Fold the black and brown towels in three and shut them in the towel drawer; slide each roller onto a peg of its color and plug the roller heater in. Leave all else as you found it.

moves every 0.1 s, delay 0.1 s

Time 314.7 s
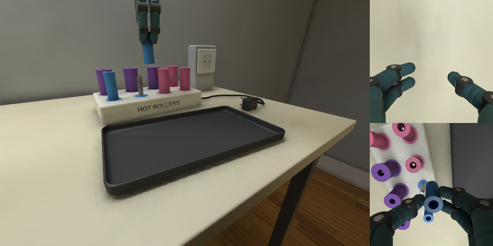C524 R475495352501600499539499408017t500483646i512517646m488517647e545453340 L394501269501600501445500584046t500532646i512469647m488469647e372462200 E467524

R491513505t500509497
R498510501t500507498i500496499m500493498
Rt500506498i500497499m500494498
hold
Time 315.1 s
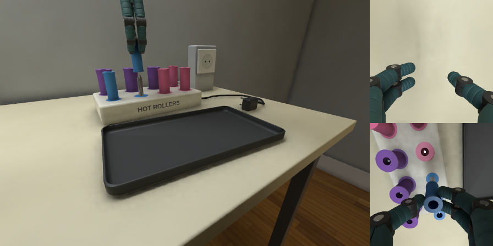C524 R471499354500600499539499408017t500483646i512517646m488517647e543455340 L394501269501600500445500584046t500532646i512469647m488469647e371462200 E467524

hold
hold
R501501500
R502502500
R502504500
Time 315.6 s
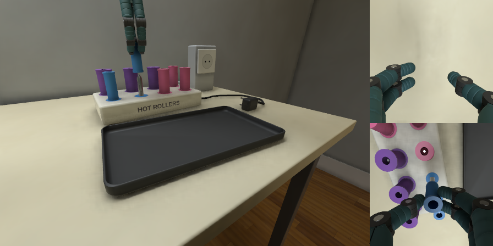C524 R471499354500600500539499408017t500483646i512517646m488517647e544455340 L394501269501600501445500584046t500532646i512469647m488469647e372462200 E467524

R501505500
R501505500
R500505500
R500505500
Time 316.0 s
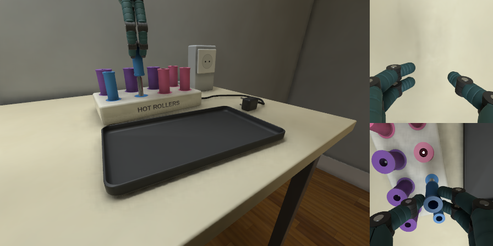C524 R472501354500600500538499408017t500483646i512517646m488517647e544456341 L394501269501600500445500584046t500532646i512469647m488469647e372462200 E467524

R500505500
R500505500
R500505500
R500506500
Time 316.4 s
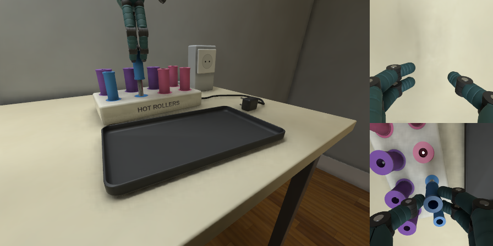C524 R472503354500600500539500408017t500483646i512517646m488517647e544457341 L394501269501600500445500584046t500532646i512469647m488469647e372462200 E467524

R500506500
R500505500
R500505500
R500505500
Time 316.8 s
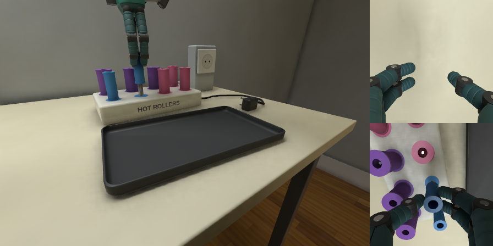C524 R472506354500600500539500408017t500483646i512517646m488517647e545459341 L394501269501600500445500584046t500532646i512469647m488469647e372462200 E467524

R500505500
R500505500
R500506500
R500506500
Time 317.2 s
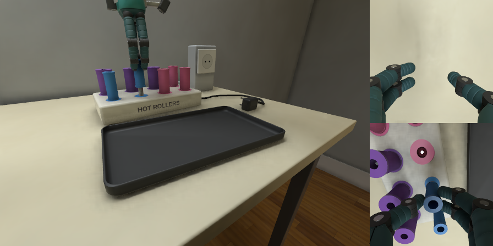C524 R472508354500600500539499408017t500483646i512517646m488517647e545460341 L394501269501600501445500584046t500532646i512469647m488469647e372462200 E467524

R500505500
R500505500
R500505500
R500505500
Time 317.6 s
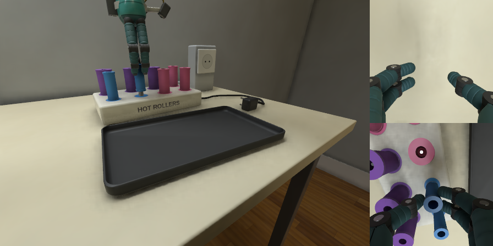C524 R472510354500600500538500408017t500483646i512517646m488517647e545461341 L394501269501600500445500584046t500532646i512469647m488469647e372462200 E467524

R500505500
R501506500
R501505500
R500504500
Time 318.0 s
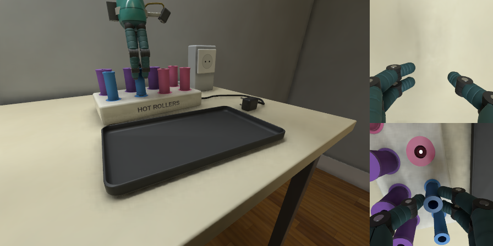C524 R472513354500600500539499408017t500483646i512517646m488517647e545462341 L394501269501600500445500584046t500532646i512469647m488469647e372462200 E467524

R500503500
hold
R500500500t500508497i500495498m500493498
Rt500509497
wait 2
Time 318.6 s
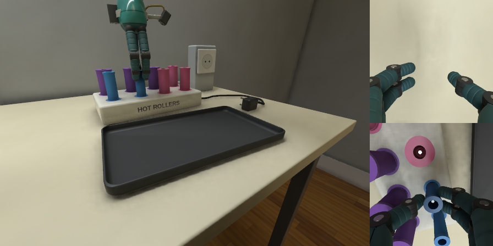C524 R472513354500600500538499408018t500482646i512517646m488518647e545462341 L394501269501600501445500584046t500532646i512469647m488469647e372462200 E467524

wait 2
Rt500507498i500496499m500494499
Rt500503499i500498499m500498499
Rt500499500i500501500m500501500
Rt500498500i500502500m500502500
Rt500497500i500503500m500503500
Rt500496500i500504500m500504500
Rt500494499i500506500m500505499
Ri500503500
Rt500497500m500502500
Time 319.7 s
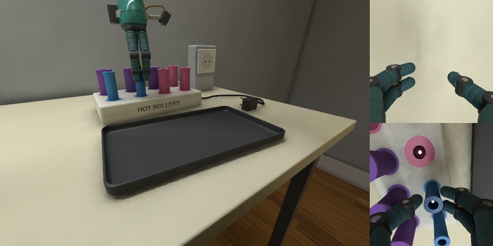C524 R472513354500600500538499408028t500477646i512522646m488522647e545462341 L394501269501600500445500584046t500532646i512469647m488469647e372462200 E467524

Rt500499500i500501500
R500499500
R500489500
R500479500
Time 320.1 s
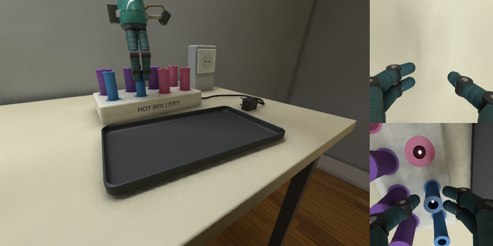C524 R472513354500600499539499408031t500475645i512524646m488524647e545462341 L394501269501600500445500584046t500532646i512469647m488469647e372462200 E467524

R500483500
R500493500
hold
hold
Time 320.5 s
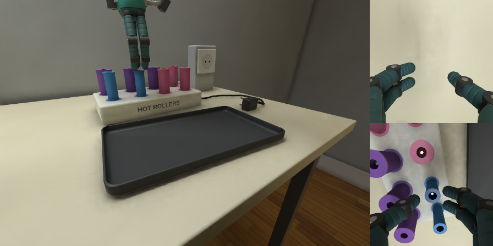C524 R472507354500600500539499408032t500475645i512524646m488524647e545459341 L394501269501600500445500584046t500532646i512469647m488469647e372462200 E467524

L500499500
R500494500501500500500e499503499 L500494500e501498500
R500483500501499501500e498502498 L500484500501500501500e502493500
R499474500501500501500e497495495 L500475500e503486500
R500472500501500500500e495491493 L500472499501500500500e504482500
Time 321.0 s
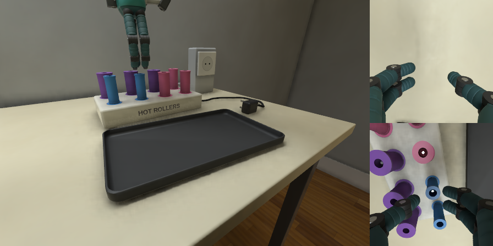C524 R472505353499600501539501408032t500475645i512524646m488524647e544463340 L394500268500600502445499584046t500532646i512469647m488469647e373463200 E467524

R500470500e495486491 L500471500501500500500e505478499
R500478499500500500500e496486490 L500478499e506479499
R500483499e496487489 L501482500e507481499
R500491500499500499500e495490487 L500490501499500500500e508484498
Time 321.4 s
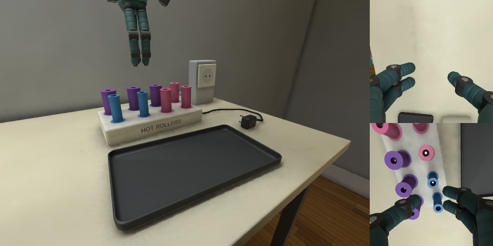C524 R473505352499600502539502408032t500475645i512524646m488524647e543469334 L395500267500600502445498584046t500532646i512469647m488469647e376466198 E467524

R500502501498500499500e495499489 L500500501498500499500e506492499
R499507501e497505495 L499505501
R500507500
L500499500
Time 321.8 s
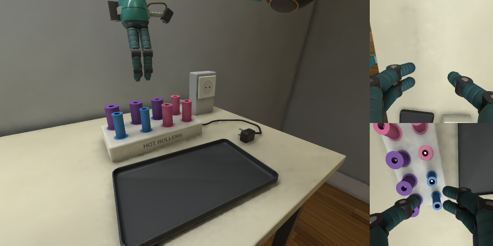C524 R473513352500600499539499408032t500475645i512524646m488524647e542476331 L395507267501600500445500584046t500532646i512469647m488469647e378471197 E467524

hold
hold
R504500500502498499500
R509503499504495498500t500499500i500501500m500501499e511497502
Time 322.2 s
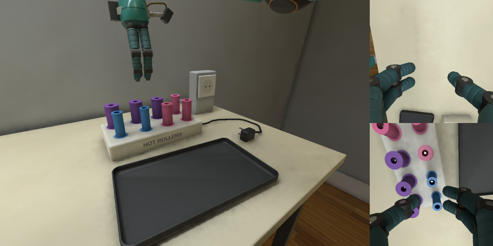C524 R473512351500600500539500408032t500475645i512524646m488524647e543476331 L395507267501600500445500584046t500532646i512469647m488469647e378471197 E467524

R516507498506491498500e520494503
R521509498508488498500t500498500i500502500m500502500e527492503
R523510498510486497500e529495503
R524511497510486497500t500498500i500502500
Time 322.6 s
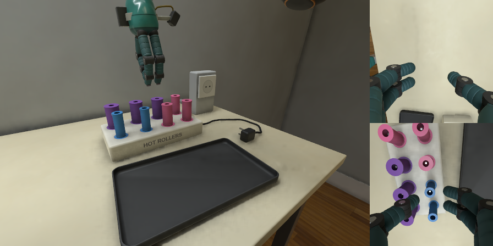C524 R481516351502599511552508415034t500474645i512525646m488525646e553474332 L395507267501600501445500584046t500532646i512469647m488469647e378471197 E467524

R524512497509486497500m500501500
R523509498509486497500m500502500
R524511498510487496500t500499500i500501500
R524511498510487497500t500498500i500502500m500502500
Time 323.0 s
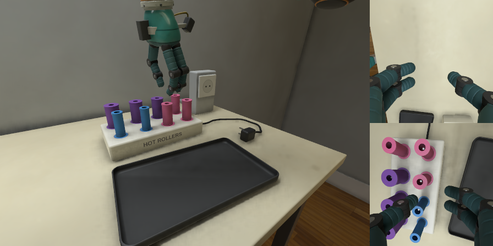C524 R490520350503597525568516428037t500472645i512526646m488526647e562474332 L395506267501600501445500584046t500532646i512469647m488469647e378470197 E467524

R524511498509486497500
R524511498509486497500t500498500i500502500m500502500
R524511497510486497500m500501500
R523511497510487497500t500499500i500502500m500502500
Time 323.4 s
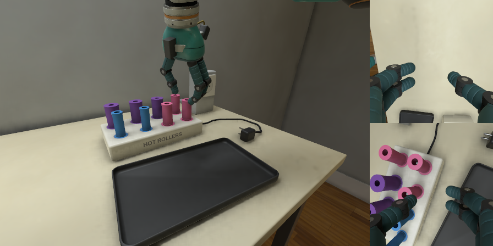C524 R502525350500591541583523449041t500470645i512528646m488528647e578474330 L395507267501600501445500584046t500532646i512469647m488469647e378470197 E467524

R523511498509487497500t500499500i500501500
R524511498509486497500t500498500i500502500m500502500
R525511498510486497500i500501500
R524511498510486497500t500498500i500502500m500502500
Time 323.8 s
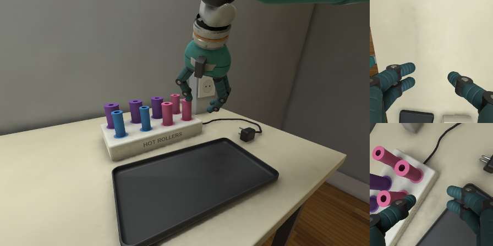C524 R512530349494584554593525471044t500469645i512530646m488530647e591473325 L395507267501600501445500584046t500532646i512469647m488469647e378470197 E467524

R524511498510487497500m500501500
R524511498510487497500i500502500m500502500
R524511498509486497500t500499500m500501500
R524511498509486497500t500498500i500502500m500502500
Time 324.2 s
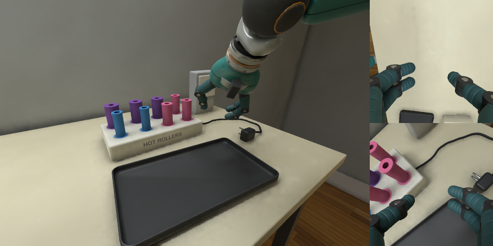C524 R522535349486575564597523494047t500468645i512532646m488532647e603469318 L395507267501600501445500584046t500532646i512469647m488469647e378470197 E467524

R525512498510486497500
R524512498510486497500t500498500i500502500m500502500
R524511499510487497500
R524511499510487497500t500498500i500502500m500502500
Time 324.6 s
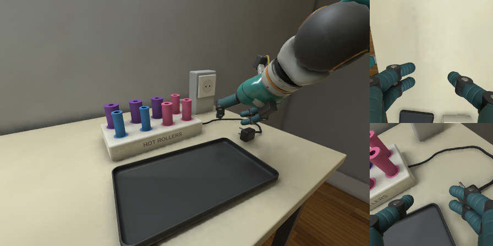C524 R533540348475566571597517518050t500466645i512533646m488533647e613464310 L395507267501600501445500584046t500532646i512469647m488469647e378470197 E467524

R524511499510486497500
R524510499510486497500t500498500i500502500m500502500
R524511498510486497500
R524511499510486498500
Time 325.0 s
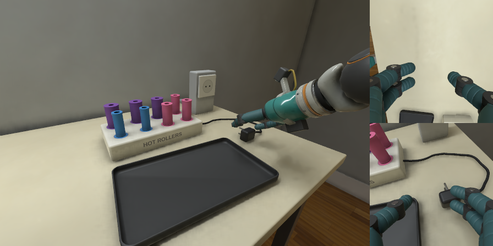C524 R542544347465558574593509537053t500464645i512535646m488535647e618460305 L395507267501600501445500584046t500532646i512469647m488469647e378470197 E467524

R520509499508489498500
R515506499506491498500
R507503499504495499500
hold
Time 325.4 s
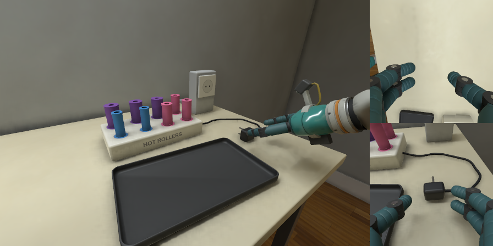C524 R551548347453550573584500554055t500463645i512535646m488535647e621457301 L395507267501600501445500584046t500532646i512469647m488469647e378470197 E467524

R500500500500500500500
hold
hold
R499501502
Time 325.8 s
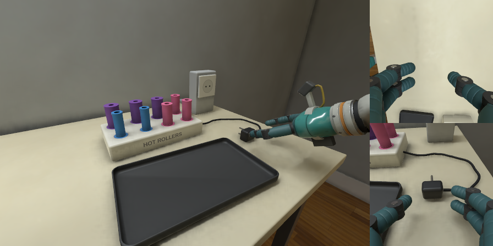C524 R551548347453550573584500554055t500463645i512535646m488535647e621457301 L395507267501600501445500584046t500532646i512469647m488469647e378470197 E467524

R498503503501500501500t500501500i500499500m500499500
R498504504t500504500i500497500m500497500
R498504504t500501500i500499500m500499500
R498503504501499500500
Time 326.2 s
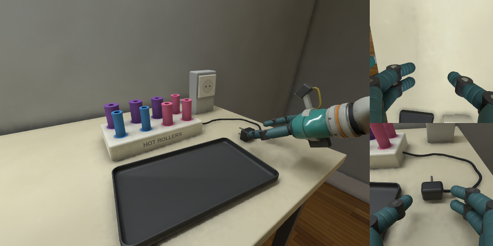C524 R550550348453549573584500554051t500466645i512534646m488534647e620460302 L395506267501600501445500584046t500532646i512469647m488469647e378470197 E467524

R498504503501499501500t500499500i500499500
R498504503501500501500
R498504504
R498504504501500500500m500499500
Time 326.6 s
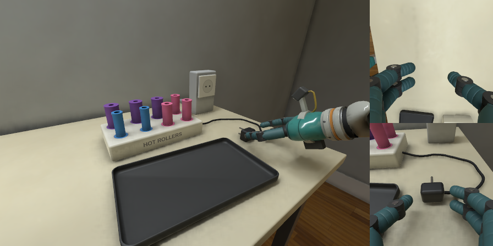C524 R549551350452547574584500555052t500465645i512533646m488534647e620462303 L395506267501600501445500584046t500532646i512469647m488469647e378470197 E467524

R498504503501500501500t500502500i500499500m500498500
R498503504501500501500t500507499i500495499m500494499
R498503504t500501500i500500501m500499500
R498503504i500501500m500501500
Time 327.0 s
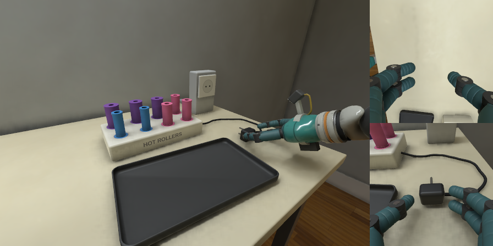C524 R548553351451546574584500555045t500469645i512531646m488531646e620465304 L395506267501600501445500584046t500532646i512469647m488469647e378470197 E467524

R498503504
R497503504i500501500
R497503504
R497503504
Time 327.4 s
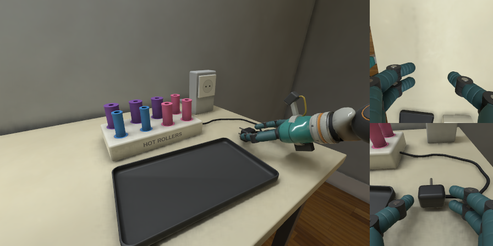C524 R547554353451546574584500555049t500466645i512533646m488533646e619467304 L395507267501600501445500584046t500532646i512469647m488469647e378470197 E467524

R497503504
R498502504
hold
hold
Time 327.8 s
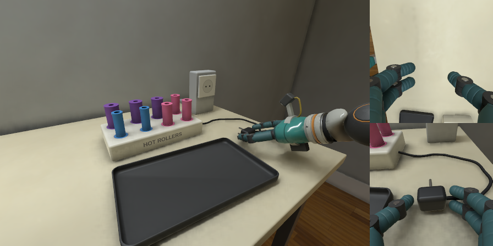C524 R546555355451546574584500555050t500466645i512533647m488533646e619468305 L395506267501600501445500584046t500532646i512469647m488469647e378470197 E467524

hold
R499501501t500504500i500497500m500497500
R499502501t500516496i500488498m500488498
Rt500507500i500493500m500493500
Rt500504500
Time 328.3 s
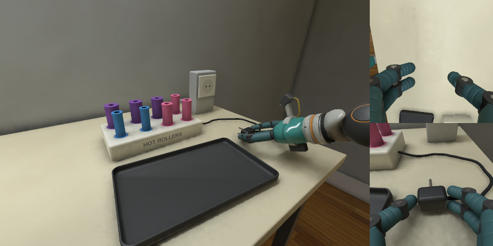C524 R546556355451546574584500555037t500474644i512527646m488528646e619469305 L395507267501600501445500584046t500532646i512469647m488469647e378470197 E467524

R500500500t500509498i500493499m500492499
Rt500528489i500478493m500478493
Rt500542476i500466485m500466485
Rt500543474i500465484m500464484
Rt500542475
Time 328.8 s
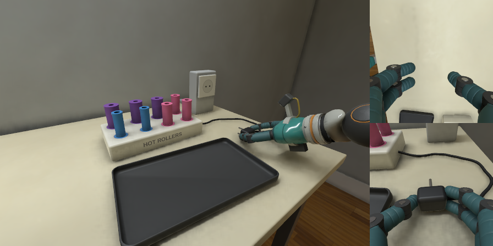C524 R546556355451546574584500555033t500476644i512526646m488526646e619469305 L395507267501600501445500584046t500532646i512469647m488469647e378470197 E467524

hold
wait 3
R499494501500500501500
R499488501499500502500
R498481504498500503500
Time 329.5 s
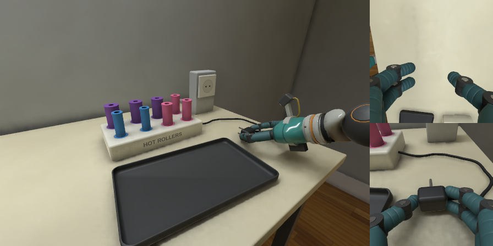C524 R546554355451546574584501555033t500476644i512526646m488526646e619466305 L395506267501600501445500584046t500532646i512469647m488469647e378470197 E467524

R498478506497500504500
R498481508496500507500
R497487510494500510500
R497492511492500511500
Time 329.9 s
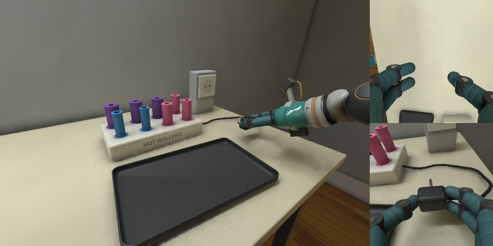C524 R545546357448545572584509554033t500476644i512526646m488526646e619460303 L395506267500600501445500584046t500532646i512469647m488469647e378470197 E467524

R497493511492500512500
R498494511492501513500
R498495512491501513500
R497495513491500513500
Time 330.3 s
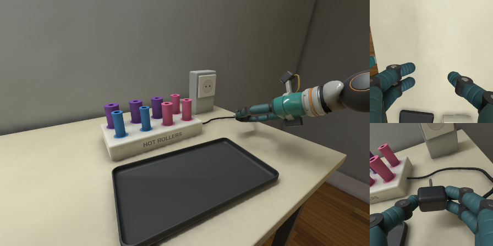C524 R544543363440544567580533551033t500476644i512526646m488526646e620458302 L395506267501600501445500584046t500532646i512469647m488469647e378470197 E467524

R497496513492500513500
R497496513492501513500
R497495513491501512500
R496495513491501512500
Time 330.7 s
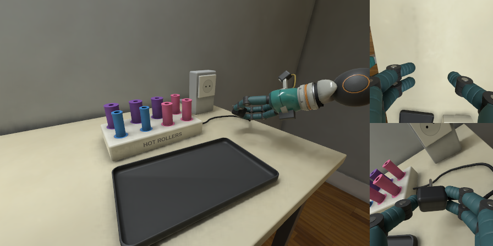C524 R542541368432540562572553545033t500476644i512526646m488526646e619460303 L395506267501600501445500584046t500532646i512469647m488469647e378470197 E467524

R496496513491500513500
R497496513491500513500
R497495513491501513500
R496495513491501513500
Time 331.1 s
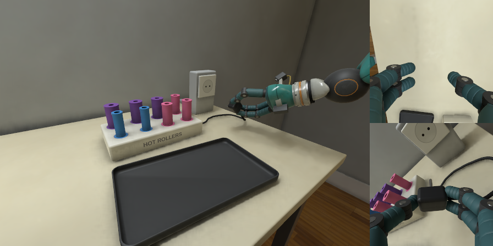C524 R541539374425534557560571536033t500476644i512526646m488526646e619463305 L395506267501600501445500584046t500532646i512469647m488469647e378470197 E467524

R496495513491501513500
R497496513491501513500
R497496513491500513500
R496495513492500513500
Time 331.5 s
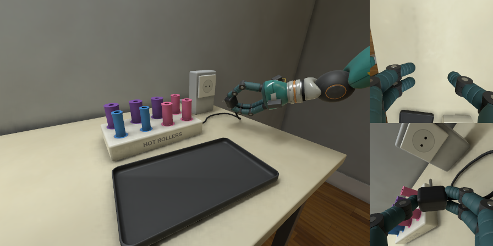C524 R539537380420527554546585525033t500476644i512526646m488526646e617468307 L395506267500600501445500584046t500532646i512469647m488469647e378470197 E467524

R497495513492501513500e493507507
R497496512491501513500e492508508
R496496513491501512500e493511507
R496499512491501512500
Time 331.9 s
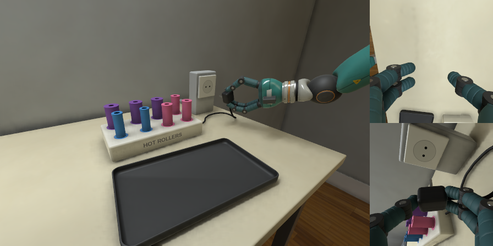C524 R537535385416518551528595513033t500476644i512526646m488526646e614473310 L395507267501600501445500584046t500532646i512469647m488469647e378471197 E467524

R495495513492501513500
R494497514493500511500
R492497517494500509500
R490498519495501507500
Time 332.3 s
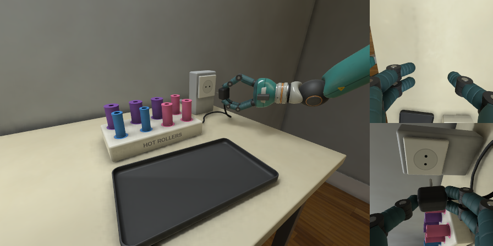C524 R535533391414509550512599502033t500476644i512526646m488526646e610478313 L395507267500600501445500584046t500532646i512469647m488469647e378471197 E467524

R488499521496501506500
R489500518498500504500
R491500513499500502500
hold
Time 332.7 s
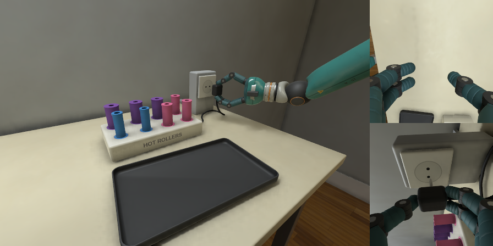C524 R530533399413505550504600496033t500476644i512526646m488526646e605483317 L395507267500600501445500584046t500532646i512469647m488469647e378471197 E467524

R499500502
hold
R500500500500500501500
hold
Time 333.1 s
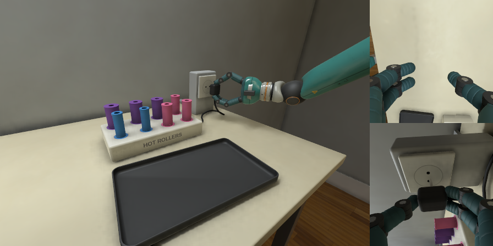C524 R530533400414505550503600496033t500476644i512526646m488526646e604484317 L395507267500600501445500584046t500532646i512469647m488469647e378471197 E467524

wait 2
R500499501
R500499503
R500499504
R499499504500499500500
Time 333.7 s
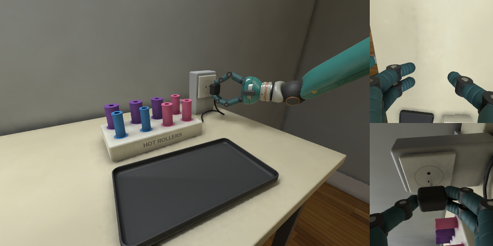C524 R530532401414505550503600496033t500476644i512526646m488526646e604484317 L395507267501600501445500584046t500532646i512469647m488469647e378471197 E467524

R499499504
R499499504
R498500503
R498500502501500501500
